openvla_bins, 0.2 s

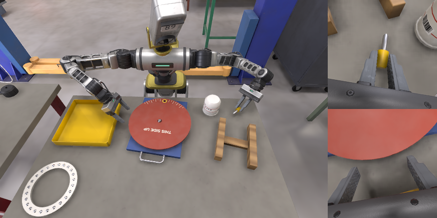R -210 28 904, 55 61 58, -17 75 -63, 80. L 418 -6 932, -52 81 26, -64 -57 52, 18. Base. Camera 762, -4 -65 -76

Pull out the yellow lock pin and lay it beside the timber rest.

128 128 128 128 128 128 185 128 136 138 128 128 128 0 128 128 128
